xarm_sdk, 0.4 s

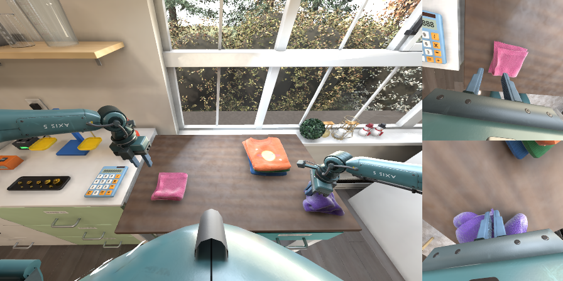R 407 -422 798, 1 1 -100, 92 -38 0, 7. L 446 263 943, -1 -10 -100, -3 -99 10, 41. Base. Head 0 43. Camera 112 1 1378, 73 0 -68, 0 -100 0
right.set_servo_cartesian([406.9, -422.1, 798.0, 179.8, -0.6, 67.7])
right.set_gripper_position(53)
left.set_servo_cartesian([446.3, 262.6, 942.8, 174.4, 0.1, -1.7])
left.set_gripper_position(313)
base.move(0.0, 0.0, 0.0)
head.move(0.1, 43.1)

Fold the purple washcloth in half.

right.set_servo_cartesian([405.9, -425.1, 816.0, 179.9, -0.6, 67.7])
right.set_gripper_position(31)
left.set_servo_cartesian([446.6, 262.3, 942.8, 174.4, 0.2, -1.7])
base.move(0.0, -0.1, 0.0)
